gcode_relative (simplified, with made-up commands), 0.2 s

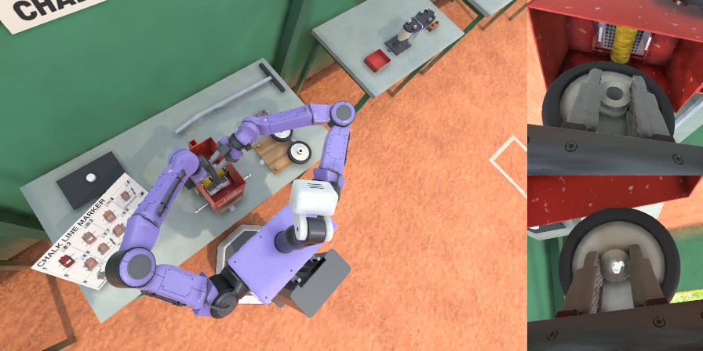R 434 -40 299, 7 78 -62, -100 9 0, 29. L 439 10 295, -3 -28 -96, 100 -10 0, 29. Base. Camera 128 198 1321, 13 -33 -93, -68 -71 15

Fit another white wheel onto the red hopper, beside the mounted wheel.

T1 G91 G1 X0.5 Y-0.3 Z0.3 A0.0 B0.0 C0.0 S52.2
T2 G91 G1 X0.0 Y0.0 Z0.0 A0.0 B0.0 C0.0 S0.0
